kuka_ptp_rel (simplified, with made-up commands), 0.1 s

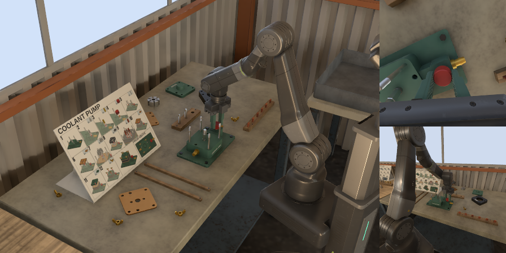R joints -13 33 94 0 53 13, 513 34 72, 0 0 -100, -1 -100 0, 33. Torso joints 444. Base. Camera -678 1226 1169, 63 -55 -55, -65 -76 1

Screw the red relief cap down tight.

PTP_REL {A1 -0.01, A2 0.02, A3 -0.02, A4 0.00, A5 0.04, A6 11.25}
GRIP(23.2)
